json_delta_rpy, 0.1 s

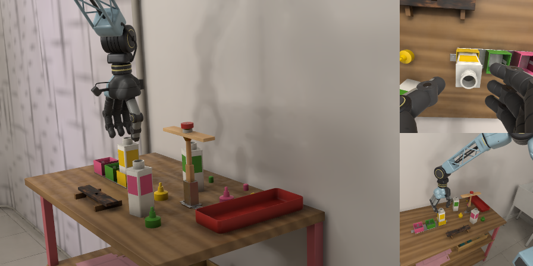R 703 419 170, 3 2 -100, -14 99 2, 68, tips 0 -47 176, 30 45 178, 0 45 178, -30 45 178. Camera 165 -1229 516, 42 88 -21, 90 -44 -5

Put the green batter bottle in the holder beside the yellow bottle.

{"arm": {"position": {"x": 18.6, "y": -6.3, "z": 4.2}, "rotation": {"roll": -0.1, "pitch": 0.1, "yaw": -1.0}}}
